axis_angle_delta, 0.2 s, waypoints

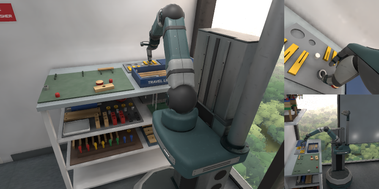R -57 -657 62, 0 1 -100, -20 -98 -1, 18, tips 15 23 125, 15 70 126, 6 43 74. Base. Camera 371 484 460, -27 -83 -49, -95 31 1

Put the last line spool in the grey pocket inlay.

position: 1.5 0.7 2.0; rotation: -0.42 -0.12 0.90 1.1; gripper: 3.2; thumb: 0.0 -1.0 0.0; index: 0.0 1.0 0.0; middle: 0.0 0.0 0.0
base: 0.0 0.0 0.0
